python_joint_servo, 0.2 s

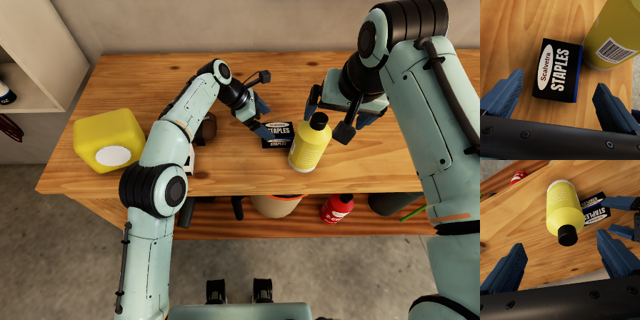R joints -113 16 -107 77 -12 82 19, 346 -201 1190, 33 -9 -94, 25 97 0, 94. L joints -25 46 -7 48 22 72 104, 491 -94 1010, 2 -64 -77, -100 -3 0, 94. Torso joints 273. Camera 25 -2 1540, 53 -1 -85, -2 -100 0
right.servo_j([-1.979, 0.283, -1.860, 1.350, -0.208, 1.425, 0.329])
right.gripper.move(0.094)
left.servo_j([-0.442, 0.803, -0.128, 0.838, 0.387, 1.261, 1.808])
left.gripper.move(0.094)
torso.move(0.273)

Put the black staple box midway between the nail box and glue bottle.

left.servo_j([-0.445, 0.811, -0.128, 0.841, 0.387, 1.248, 1.808])
